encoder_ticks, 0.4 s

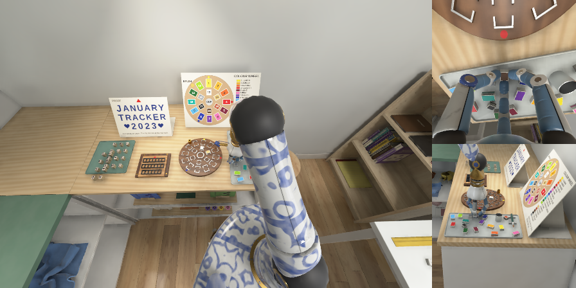R joints -53 41 -23 111 27 34 30, 416 248 22, 0 -1 -100, 96 -29 0, 14, tips 0 -15 146, 14 9 146, -11 7 145. Torso joints 532. Base. Camera 6 179 745, 52 22 -82, 39 -92 0
1444,2514,1789,3307,2352,2435,2387,14,0,-15,146,14,9,146,-11,7,145,532,0,0,2048

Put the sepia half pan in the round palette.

1425,2480,1783,3304,2318,2465,2356,0,0,-9,144,8,3,143,-8,5,144,532,0,0,2048
